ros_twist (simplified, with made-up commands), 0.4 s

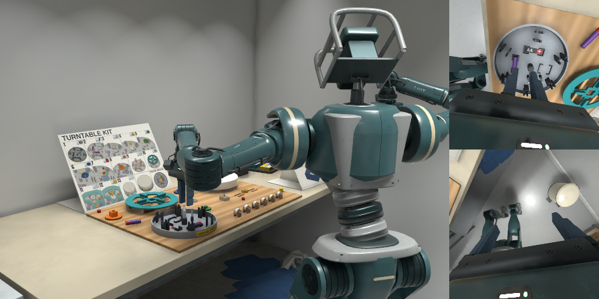R 306 -293 263, -1 0 -100, 0 -100 0, 110. L 182 478 104, 2 0 -100, 85 52 1, 25. Base. Camera -1096 687 531, 95 -25 -20, -25 -97 1

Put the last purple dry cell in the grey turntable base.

right_twist: {linear: {x: 0.000, y: 0.000, z: 0.000}, angular: {x: 0.00, y: 0.00, z: 0.00}}
right_gripper: {position: 0.110}
left_twist: {linear: {x: 0.115, y: 0.232, z: 0.007}, angular: {x: 0.02, y: 0.02, z: -0.48}}
left_gripper: {position: 0.025}
cmd_vel: {linear: {x: 0.000, y: 0.000}, angular: {z: 0.000}}
